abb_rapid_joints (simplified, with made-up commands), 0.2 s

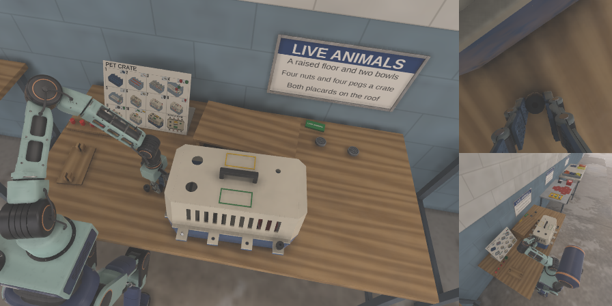R joints -15 59 -59 121 75 50 13, 372 -221 40, 1 0 -100, -97 26 -1, 26. Torso joints 315. Base. Camera -222 -567 1192, 58 6 -81, 17 -98 5
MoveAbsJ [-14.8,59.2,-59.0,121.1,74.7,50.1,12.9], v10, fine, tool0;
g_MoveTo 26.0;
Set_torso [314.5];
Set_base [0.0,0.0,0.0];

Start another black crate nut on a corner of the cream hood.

MoveAbsJ [-16.1,56.6,-61.3,121.5,71.0,51.2,12.1], v60, fine, tool0;
g_MoveTo 16.3;
Set_base [0.0,-0.1,0.0];
